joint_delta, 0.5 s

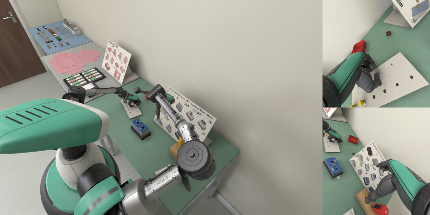R joints 120 23 -99 102 86 -63 56, 454 71 373, 1 1 -100, 88 48 1, 96, tips 15 -12 123, 21 106 124, 4 106 125, -13 107 122, -28 104 102. L joints 64 65 -91 58 122 -29 -43, 529 508 25, 0 1 -100, -97 25 0, 6, tips 17 -32 106, 18 -63 108, 6 -44 74, -10 -40 66, -21 -39 60. Torso joints 369. Base. Camera 26 -442 1036, 45 55 -70, 77 -64 -1

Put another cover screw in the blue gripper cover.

Rt500500500i500500500m500500500r500500500l500500500 L481485511479514504480499t500500500i500500500m500500500r500500500l501500499 B500500500
